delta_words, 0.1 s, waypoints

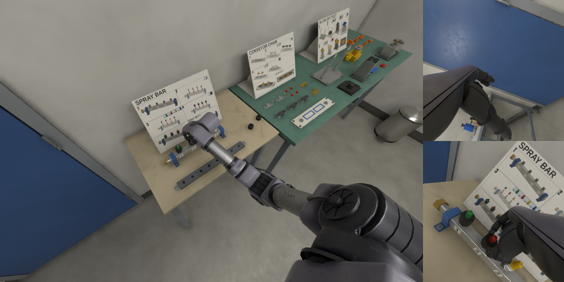R -101 716 486, 0 100 -1, -76 1 65, 12, tips 13 27 124, 22 65 125, 5 44 68, -11 40 60, -27 38 54. L -500 726 -164, -66 72 -18, 66 45 -61, 96, tips 15 12 123, 26 -105 124, 5 -106 125, -16 -106 122, -40 -102 103. Base. Head -53 56. Camera 1655, 0 83 56, 100 0 0

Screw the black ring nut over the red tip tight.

R right 1 near 1 cw 27 tipright 1 close 12t505511497i499488496m500500499r500501498l500501499 L right 0 B500500500
